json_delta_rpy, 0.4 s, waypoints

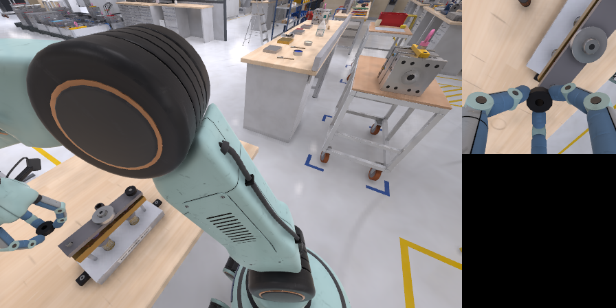R 456 152 1072, 1 1 -100, -100 6 -1, 25, tips 0 -20 146, 18 11 145, -17 10 146. Base. Head -66 45. Camera 8 135 1467, 29 -65 -70, -92 -40 0

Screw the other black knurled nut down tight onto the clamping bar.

{"arm": {"position": {"x": -28.4, "y": 1.4, "z": -0.6}, "rotation": {"roll": -0.2, "pitch": 0.0, "yaw": 8.2}, "grip": 0.08, "thumb": {"thumb_x": 0.0, "thumb_y": 9.8, "thumb_z": -3.9}, "index": {"index_x": -11.7, "index_y": -6.9, "index_z": -5.7}, "middle": {"middle_x": 11.9, "middle_y": -6.8, "middle_z": -5.9}}}
